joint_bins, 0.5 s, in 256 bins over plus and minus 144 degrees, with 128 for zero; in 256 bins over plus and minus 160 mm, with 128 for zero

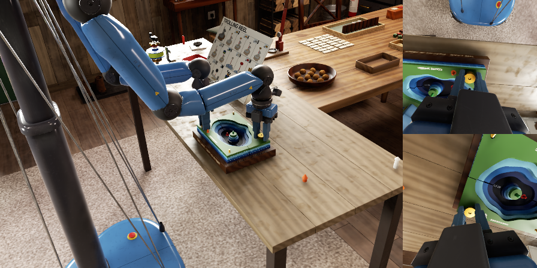R joints 4 19 79 0 -99 146, 553 -246 77, 0 0 -100, -51 86 0, 25. L joints -40 14 87 0 -101 -146, 417 -70 77, 0 0 -100, 11 99 0, 25. Torso joints 777. Base. Camera -68 -1200 830, 32 78 -54, 90 -43 -8

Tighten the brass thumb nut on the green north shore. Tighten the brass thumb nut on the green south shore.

128 128 128 128 128 145 108 128 128 128 128 128 112 96 128 128 128 128
